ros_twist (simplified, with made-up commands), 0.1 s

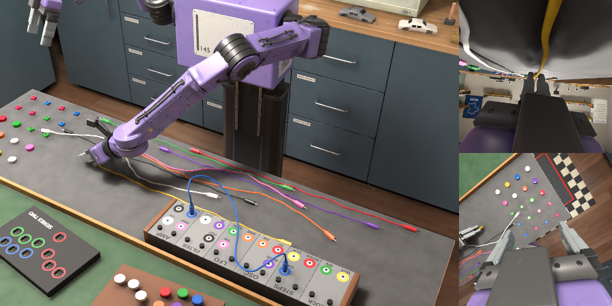R 354 -482 259, 39 -18 -90, -43 -90 0, 94. L 528 -209 29, -4 -81 -58, 100 -8 5, 10. Base. Camera 1393 691 972, -70 -37 -62, -46 89 0

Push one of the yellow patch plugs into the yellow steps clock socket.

right_twist: {linear: {x: 0.000, y: 0.000, z: 0.000}, angular: {x: 0.00, y: 0.00, z: 0.00}}
right_gripper: {position: 0.094}
left_twist: {linear: {x: -0.017, y: 0.122, z: 0.155}, angular: {x: 0.06, y: -0.34, z: -0.41}}
left_gripper: {position: 0.000}
cmd_vel: {linear: {x: 0.000, y: 0.000}, angular: {z: 0.00}}
